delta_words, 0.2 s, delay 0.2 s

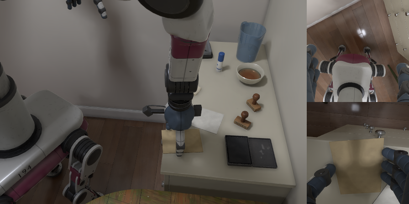R 54 677 508, 0 100 0, -4 0 100, 76, tips 0 -47 145, 23 47 146, 0 47 146, -23 46 146. L -246 500 959, 0 100 0, 81 0 -59, 126, tips 0 76 145, 23 -74 147, 0 -74 147, -23 -74 147. Camera 694, -2 72 70, 100 3 0

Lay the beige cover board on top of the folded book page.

R left 12 down 1 near 22 ccw 9 close 5t500502500i500498500m500497500r500497500 L right 0
